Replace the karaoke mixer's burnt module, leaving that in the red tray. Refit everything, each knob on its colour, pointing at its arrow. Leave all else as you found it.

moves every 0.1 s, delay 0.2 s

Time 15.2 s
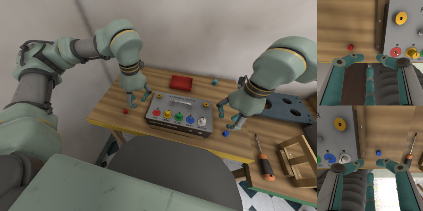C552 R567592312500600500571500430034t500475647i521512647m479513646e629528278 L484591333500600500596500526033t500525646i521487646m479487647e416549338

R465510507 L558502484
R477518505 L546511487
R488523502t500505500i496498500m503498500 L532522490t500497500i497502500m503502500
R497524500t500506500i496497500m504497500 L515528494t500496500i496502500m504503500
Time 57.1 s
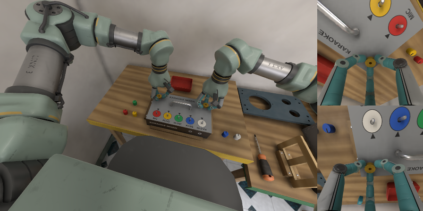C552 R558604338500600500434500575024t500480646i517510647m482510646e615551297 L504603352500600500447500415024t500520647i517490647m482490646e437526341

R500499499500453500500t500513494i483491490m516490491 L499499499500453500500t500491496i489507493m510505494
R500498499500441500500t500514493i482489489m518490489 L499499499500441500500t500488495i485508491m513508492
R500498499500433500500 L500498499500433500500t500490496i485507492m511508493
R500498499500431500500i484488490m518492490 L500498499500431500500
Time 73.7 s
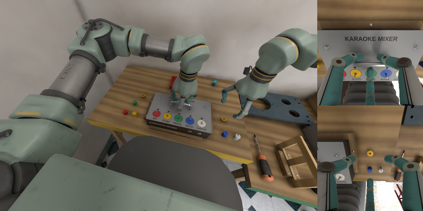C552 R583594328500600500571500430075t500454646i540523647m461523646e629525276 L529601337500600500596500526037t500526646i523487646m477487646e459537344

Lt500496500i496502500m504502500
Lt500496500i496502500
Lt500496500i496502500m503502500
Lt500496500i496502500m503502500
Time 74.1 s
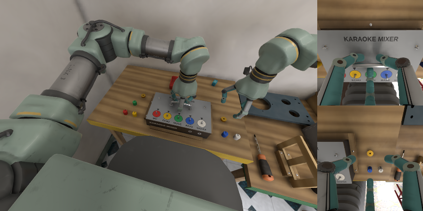C552 R582594328500600500571500430075t500454646i540523647m461523646e629525276 L529602337500600500596500526031t500523646i520489646m480488646e459537344

Lt500496500i496502500m503502500
Lt500496500i496502500m504502500
Lt500496500i496502500m504502500
Lt500495500i496502500m504502500
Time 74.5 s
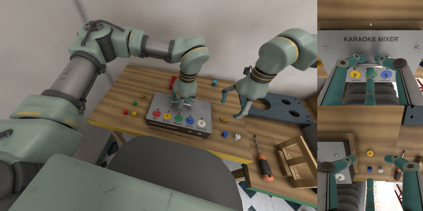C552 R583594328500600500571500430075t500454646i540523647m461523646e629525276 L529602337500600500596500526022t500519646i516491646m483490646e459537344

Lt500495500i496502500m504502500
Lt500495500i496503500m504502500
Lt500495500i496503500m504502500
Lt500494499i495503500m504502500
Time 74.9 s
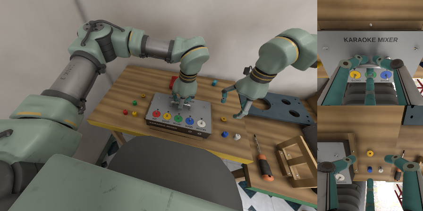C552 R582594328500600500571500430075t500454646i540523647m461523646e629525276 L529602337500600500596500526012t500515647i511493647m487493646e459537344

Lt500493499i495502500m504503500
Lt500493499i495503500m504503500
Lt500493499m504503500
Lt500497498i497501498m501501499
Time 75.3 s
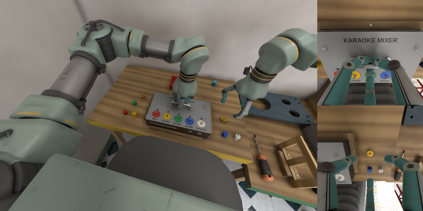C552 R582595328500600500571500430075t500454646i540523647m461523646e629525276 L529602337500600500596500526003t500511648i507496647m492495647e459537344

Lt500492495i490505493m508504494
Lt500486492i483509488m516509489
Lt500482489i479511484m520511485
L498497497t500483490i480511485m519510486
L498491496
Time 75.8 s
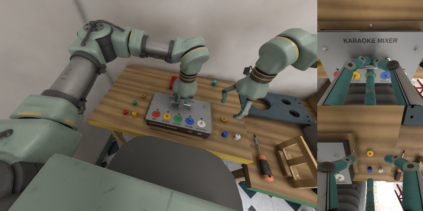C552 R582595328500600500571500430075t500454646i540523647m461523646e629525276 L529602337500600500596500526000t500508647i505498646m494497646e459537344

L498485495m518510487
L497480493
L497479492
L497478492
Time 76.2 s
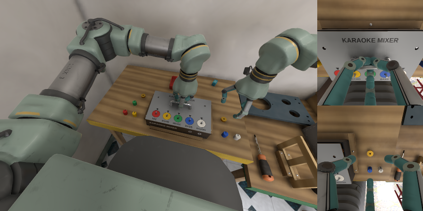C552 R582595328500600500571500430075t500454646i540523647m461523646e629525276 L529601337500600500596500526000t500508646i505498646m494497645e459536344

L497478493
L498475497
L499471501
L501468506
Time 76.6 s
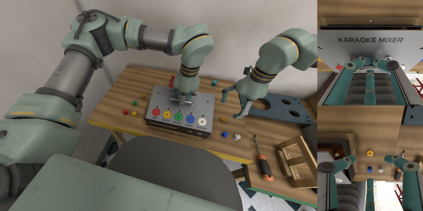C552 R583594328500600500571500430075t500454646i540523647m461523646e629525276 L528593334500600500596500526000t500507646i504497646m494497645e458532343

L502470508
L501480507
L500489503
hold
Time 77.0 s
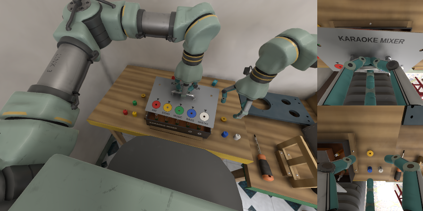C552 R583594328500600500571500430075t500454646i540523647m461523646e629525276 L529584337500600500596500526000t500507646i505498646m494497645e458525342

hold
hold
L492498501
L485498503
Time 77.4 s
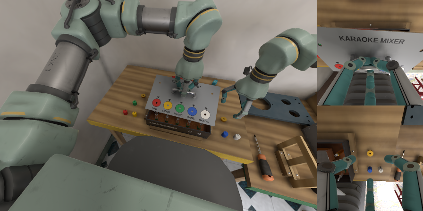C552 R582595328500600500571500430075t500454646i540523647m461523646e629525276 L529582337500600500596500526000t500507646i505498646m494497645e459524341

L473498506e475505502
L465497508
L456498510
L450497511
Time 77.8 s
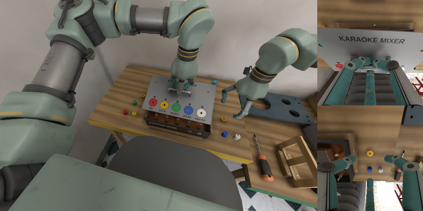C552 R582594328500600500571500430075t500454646i540523647m461523646e629525276 L523582339500600500596500526000t500507646i505498646m494497645e454524342

L446498512
R497499500 L445498512
R489499502e492497510 L445498513
R477499506 L445497513
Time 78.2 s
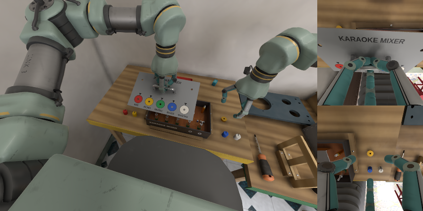C552 R583594328500600500571500430075t500454646i540523647m461523646e629525276 L506582343500600500596500526000t500507646i505498646m494497645e438525341

R460498511 L445497513
R447499515 L445498512
R439499517 L446498512
R437499518 L446498513
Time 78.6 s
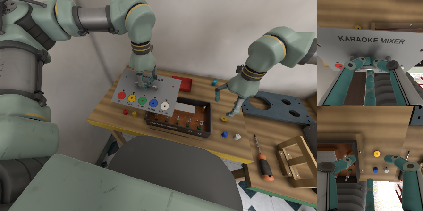C552 R574594331500600500571500430075t500454646i540523647m461523646e625524281 L487582348500600500596500526000t500507646i505498646m494497645e420525336

R437498518 L447497513
R437499517 L448497512
R438499517 L452497511
R442501516 L458497509
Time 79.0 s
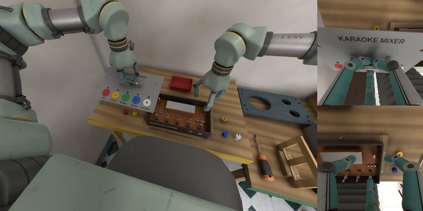C552 R552594338500600499571499430075t500454646i540523647m461523646e611524295 L469582353500600500596500526000t500507646i505498646m494497645e405527328

R456508512 L467497507
R473515507 L477497505
R489514502 L488497502
hold
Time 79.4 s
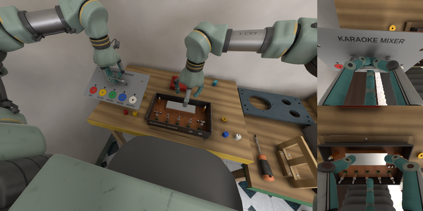C552 R533596343500600499571499430075t500454646i540523647m461523646e594525306 L455583357500600500596500526000t500507646i505498646m494497645e395528321

hold
hold
L500497499
hold
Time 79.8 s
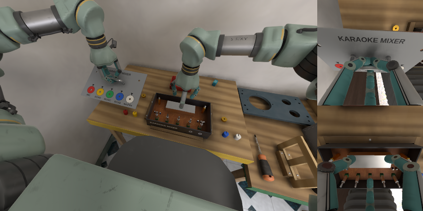C552 R531599344500600500571500430075t500454646i540523647m461523646e591527308 L452582357500600500596500526000t500507646i505498646m494497645e393528320

hold
hold
R502498499
L501497498
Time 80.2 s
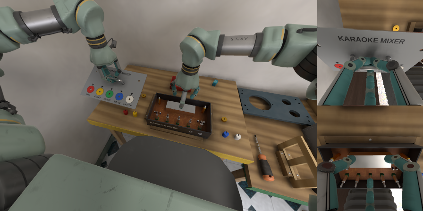C552 R531599344500600500571500430075t500454646i540523647m461523646e591527308 L452582357500600500596500526000t500507646i505498646m494497645e393528320

R502498498
hold
hold
hold
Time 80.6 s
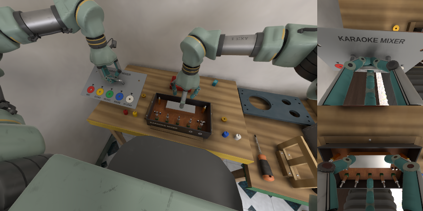C552 R532599344500600500571500430075t500454646i540523647m461523646e591527308 L452582357500600500596500526000t500507646i505498646m494497645e393528320

R500507499
R500516499
R500525499
R501529498
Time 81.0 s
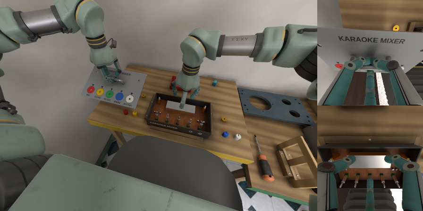C552 R532599344500600500571500430075t500454646i540523647m461523646e592527308 L452582357500600500596500526000t500507646i505498646m494497645e393528320

R501528498
R501525498t500504501i496498500m503498501
R500516499t500512501i489494500m510494501
Rt500512500m510494500
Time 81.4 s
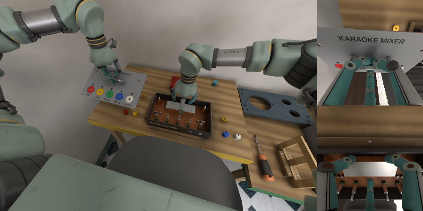C552 R532610344500600500571500430075t500455646i540523647m461523646e591534309 L452582357500600500596500526000t500507646i505498646m494497645e393528320

Rt500504500i496498500m504498500
Rt500501499i497500499m506497498
Rt500504498i493498498m510494497
Rt500507497i490497497m512492496
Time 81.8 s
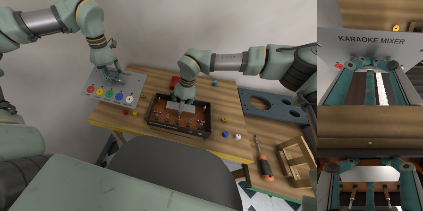C552 R531613344500600500571500430061t500463647i533518647m465520647e591537310 L452582357500600500596500526000t500507646i505498646m494497645e393528320

R501499499t500507498
Rt500509498i489497497m514491496
Ri490498498m513492497
R501497498i490499498m513491497
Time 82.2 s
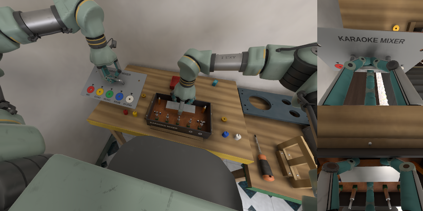C552 R531613344500600500571500430058t500464646i531516646m465520646e591537310 L452582357500600500596500526000t500507646i505498646m494497645e393528320

R501491498i491500498
R501482498
R500473499
R501467499t500506499i491502499
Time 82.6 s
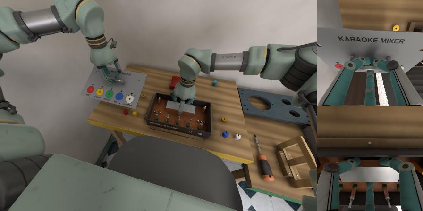C552 R532612344500600500571500430056t500466646i529516646m465520647e591536310 L452582357500600500596500526000t500507646i505498646m494497645e393528319

R505460501
R513456503
R530466510t500506498i492496497m515492496
R546482515
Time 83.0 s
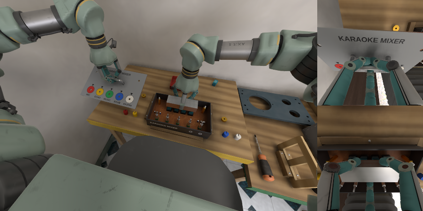C552 R532601344500600500571500430056t500466646i529516646m464520647e592530308 L452582357500600500596500526000t500507646i505498646m494497645e393528320

R558495520
R561498521
R561498522i492500498m514491496
R560498521
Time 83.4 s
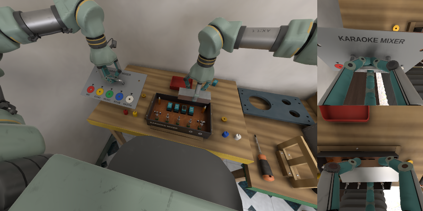C552 R548595350500600500571500430054t500467646i528513645m465521647e599525304 L452582357500600500596500526000t500507646i505498646m494497645e393528320

R560500521
R557504520i492501499m514490496
R542522514
R524541507
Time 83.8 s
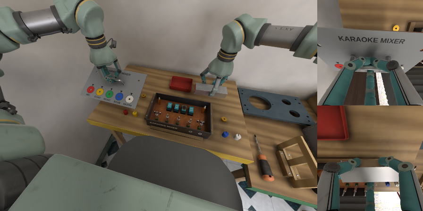C552 R566594357500600500571500430054t500467646i528513645m465521647e606525299 L452582357500600500596500526000t500507646i505498646m494497645e392528319

R509550501
R503545499i492502498m514490496
R500533499
R500522498
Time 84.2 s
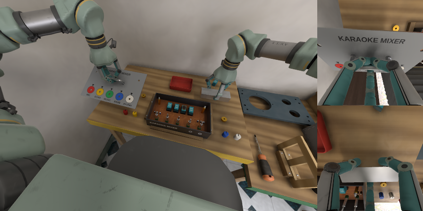C552 R577608361500600499571500430054t500467646i528513645m464520647e609533299 L452582357500600500596500526000t500507646i505498646m494497645e392528319

R500511498
R500504498
hold
hold
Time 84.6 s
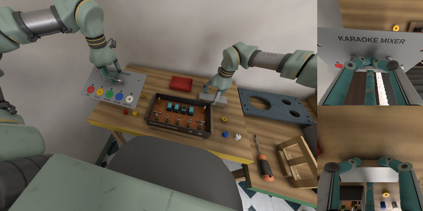C552 R577616361500600500571500430054t500467646i528514645m464520647e609539300 L452582357500600500596500526000t500507646i505498646m494497645e392528319

Rt500503499i496501499m507495498
R501499498t500499500i499500500m500499500
Rt500498500i501501500m498501500
R500498498t500497500i502502500m497501500
